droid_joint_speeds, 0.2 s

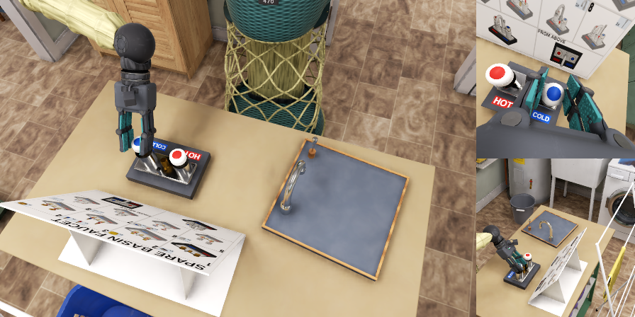R joints 102 62 81 128 57 74 74, 724 -250 132, 65 -3 -76, -4 -100 0, 37. Torso joints 603. Camera 1110 117 834, -47 -14 -87, -17 98 -7

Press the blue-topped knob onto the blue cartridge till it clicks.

[0.00, 0.00, 0.00, 0.00, 0.00, 0.00, 0.00, 0.75, 0.000]
